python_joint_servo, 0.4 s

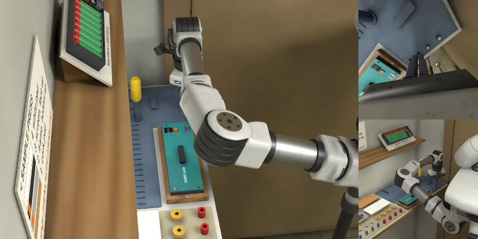R joints 7 108 88 97 72 89 -62, 521 -432 35, 0 0 -100, -67 -74 0, 6. Torso joints 478. Camera 899 635 1021, -23 -69 -68, -95 32 0
arm.servo_j([0.114, 1.891, 1.540, 1.696, 1.250, 1.557, -1.082])
arm.gripper.move(0.006)
torso.move(0.478)

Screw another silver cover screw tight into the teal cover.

arm.servo_j([0.085, 1.928, 1.538, 1.710, 1.214, 1.549, -1.286])
